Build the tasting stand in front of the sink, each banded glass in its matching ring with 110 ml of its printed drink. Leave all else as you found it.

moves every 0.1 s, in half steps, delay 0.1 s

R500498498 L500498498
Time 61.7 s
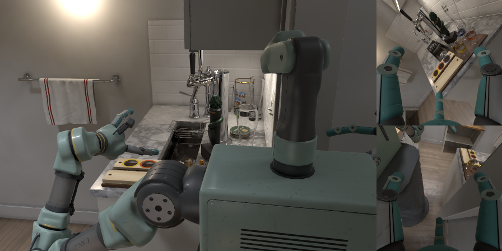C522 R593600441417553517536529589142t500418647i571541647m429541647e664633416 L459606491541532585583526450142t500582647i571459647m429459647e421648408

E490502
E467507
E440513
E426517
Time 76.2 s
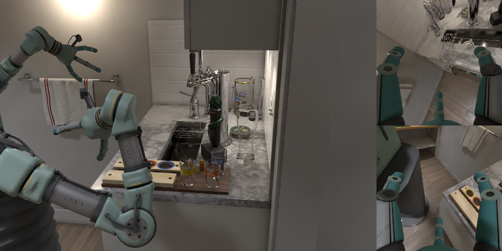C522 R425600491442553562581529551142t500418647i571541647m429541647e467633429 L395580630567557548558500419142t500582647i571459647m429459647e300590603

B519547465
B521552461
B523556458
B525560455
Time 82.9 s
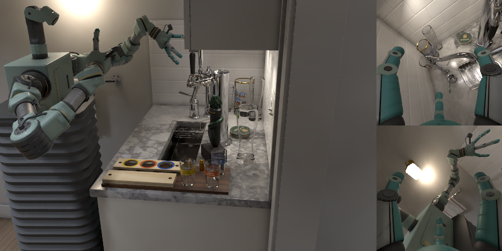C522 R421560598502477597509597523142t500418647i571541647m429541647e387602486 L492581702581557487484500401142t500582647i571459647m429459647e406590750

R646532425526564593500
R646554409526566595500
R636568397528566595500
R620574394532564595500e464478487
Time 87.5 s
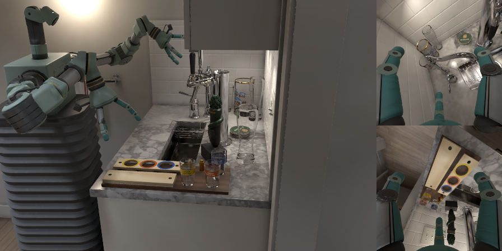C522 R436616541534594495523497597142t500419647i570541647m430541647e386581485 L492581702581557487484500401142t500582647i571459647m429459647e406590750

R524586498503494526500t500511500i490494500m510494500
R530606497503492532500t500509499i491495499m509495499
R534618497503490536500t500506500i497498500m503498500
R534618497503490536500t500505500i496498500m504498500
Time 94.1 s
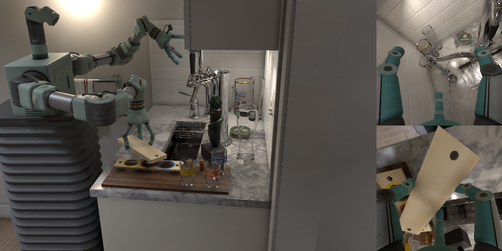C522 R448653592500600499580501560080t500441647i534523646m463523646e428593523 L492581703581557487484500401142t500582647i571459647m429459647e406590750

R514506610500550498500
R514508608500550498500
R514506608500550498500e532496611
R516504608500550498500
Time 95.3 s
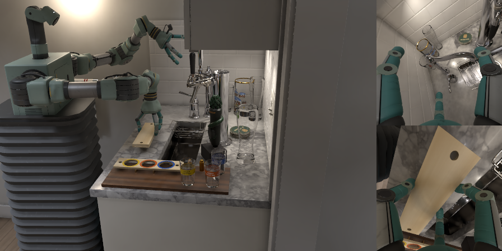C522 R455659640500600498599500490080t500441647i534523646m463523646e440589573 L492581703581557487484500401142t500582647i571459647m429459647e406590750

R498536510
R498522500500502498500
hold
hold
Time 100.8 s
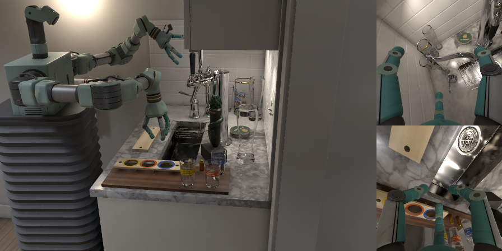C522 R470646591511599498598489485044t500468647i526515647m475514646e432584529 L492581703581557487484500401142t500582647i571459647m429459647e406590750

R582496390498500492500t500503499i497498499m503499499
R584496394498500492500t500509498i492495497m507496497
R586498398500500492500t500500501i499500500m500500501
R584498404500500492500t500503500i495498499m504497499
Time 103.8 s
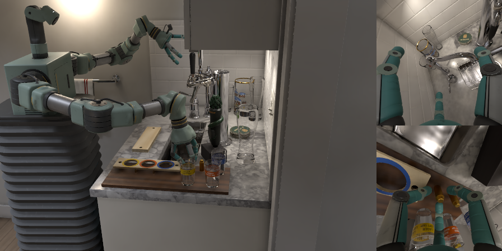C522 R499658556521598496597479486034t500475646i521512647m478512647e427597521 L492581703581557487484500401142t500582647i571459647m429459647e406590750

Rt500504500i495497500m504498500
Rt500504500i495497500m504498500
Rt500504500i495497500m504498500
Rt500504500i495497500m504498500
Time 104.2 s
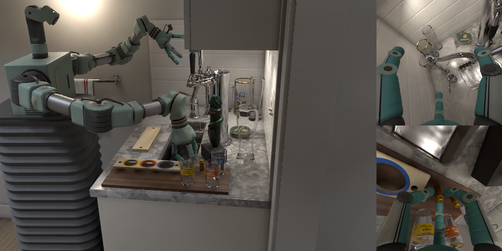C522 R499658556521598496597479486022t500480646i515509647m483510647e427597521 L492581703581557487484500401142t500582647i571459647m429459647e406590750

Rt500504500i495497500m504498500
Rt500504500i495497499m504497500
Rt500501500i497499499m501499500
Rt500504498i493496496m506497497
Rt500507496i489493493m510494494
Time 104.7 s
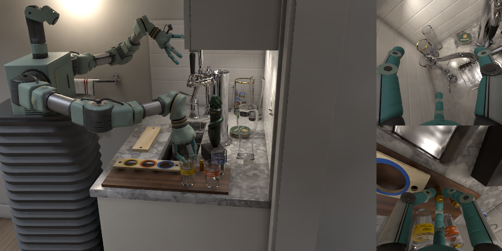C522 R499658557521598496597479486015t500484647i512507648m486508647e427597521 L492581703581557487484500401142t500582647i571459647m429459647e406590750

Rt500510495i487492492m513493492
Rm512493493
R496488498t500506497i491496495m508496496
R496474498
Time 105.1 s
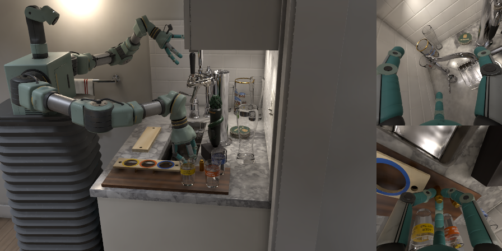C522 R499658556521598496597479486013t500484646i511506647m487507646e427597521 L492581703581557487484500401142t500582647i571459647m429459647e406590750

R498454498
R498438498
R498438500
R496456500t500507497i490495495m509495495
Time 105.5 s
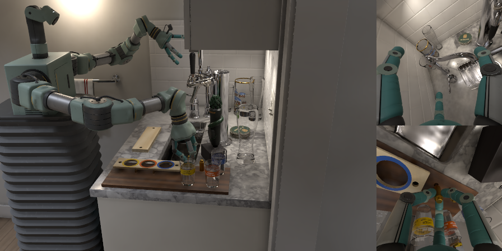C522 R499655556521598496597479486013t500484646i511506646m487508646e427594520 L492581702581557487484500401142t500582647i571459647m429459647e406590750

Rt500508496i489494494m510494494
Rt500509496i488493494m511493494
R498496498i488494493
hold
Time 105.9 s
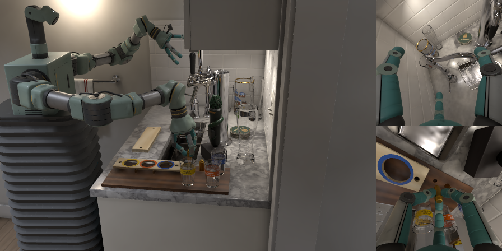C522 R499648556521598496597479486013t500484646i511506646m487507646e427592520 L492581703581557487484500401142t500582647i571459647m429459647e406590750

R494496502500498500500m511494494
R472490517500496500500
R447484535500494502500
R419478558500492502500
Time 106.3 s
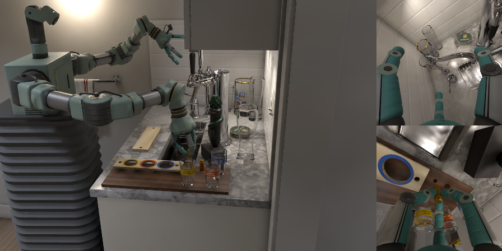C522 R498648557521598497597479487013t500484646i511506646m487507646e427591520 L492581703581557487484500401142t500582647i571459647m429459647e406590750

R402476576500490502500
R396476590500488502500
R398476600500488502500
R406480610500488504500
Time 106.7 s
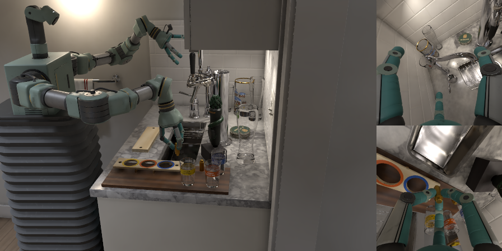C522 R485645568521598497597479492013t500484646i511506646m487507646e425588517 L492581702581557487484500401142t500582647i571459647m429459647e406590750

R416484618500488504500
R425488624500488504500
R435492629502488502500
R443496633502486502500e544494597
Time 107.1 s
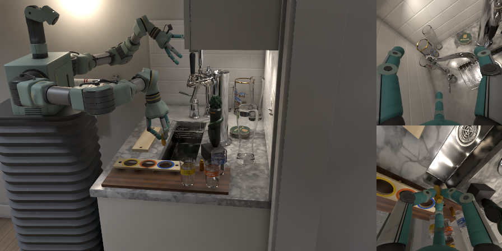C522 R471642586519598499598481498013t500484646i511506646m487507646e429583524 L492581703581557487484500401142t500582647i571459647m429459647e406590750

R453498637502486502500
R461500639500488502500
R469502641500488502500
R471504643500488502500
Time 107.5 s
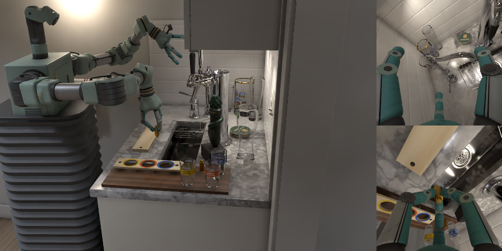C522 R463642608518598500598482505013t500484646i511506646m487507646e435581539 L492581703581557487484500401142t500582647i571459647m429459647e406590750

R473506643502488502500e523510630
R473504643502488502500e515514632
R473504641502488502500e509522636
R473504641500488502500t500510495i489494494
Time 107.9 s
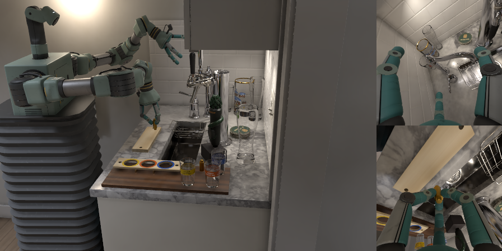C522 R460644631517599501598483512013t500484646i511506646m487507646e440581561 L492581703581557487484500401142t500582647i571459647m429459647e406590750

R475506639500488502500
R477520625502490500500
R478534604502490500500
R485544568
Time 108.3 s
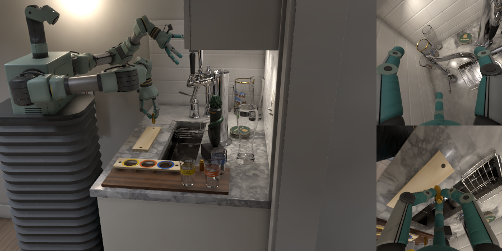C522 R456645654515599502597485518013t500485646i511506646m487507646e439583582 L492581703581557487484500401142t500582647i571459647m429459647e406590750

R491546536
R496534512
hold
hold
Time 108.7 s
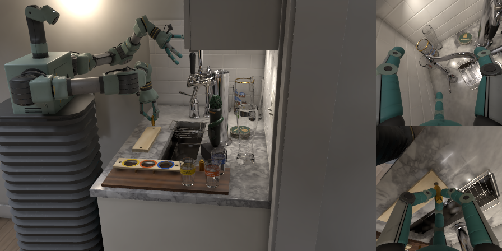C522 R454653663515599503597485521013t500485646i511506646m487507646e437589591 L492581703581557487484500401142t500582647i571459647m429459647e406590750

hold
hold
R496500498
R496504498
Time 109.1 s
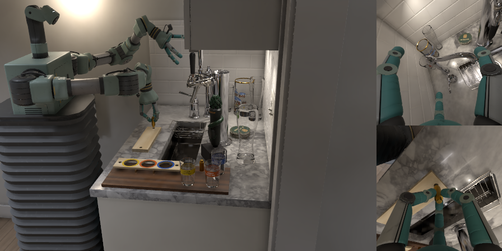C522 R454654663515599503597484521013t500485646i511506646m487507646e437589591 L492581703581557487484500401142t500582647i571459647m429459647e406590750

R496508496
R498508496
R498506498
R498506498
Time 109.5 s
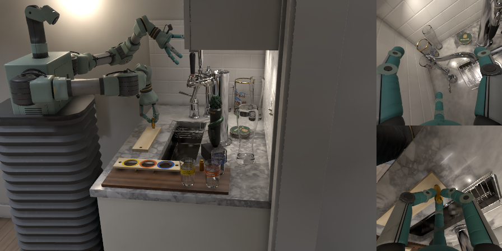C522 R454655663515599503597484521013t500485646i511506646m487507646e437590591 L492581703581557487484500401142t500582647i571459647m429459647e406590750

R498506498
R498508498
R498508498
R498508498
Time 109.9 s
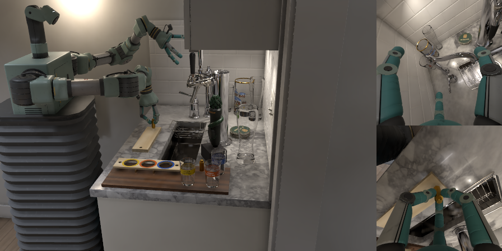C522 R454657663515599503597484521013t500485646i511506646m487507646e437592591 L492581703581557487484500401142t500582647i571459647m429459647e406590750

R496506498
hold
hold
Rm511492494
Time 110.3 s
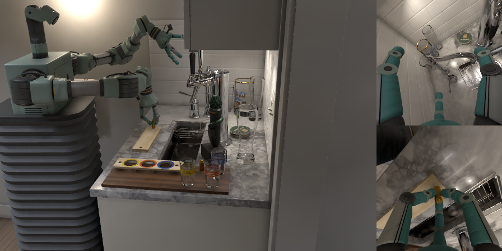C522 R454658663515599503597484521013t500485646i511506646m487508646e437592591 L492581703581557487484500401142t500582647i571459647m429459647e406590750

hold
R498496498
hold
hold
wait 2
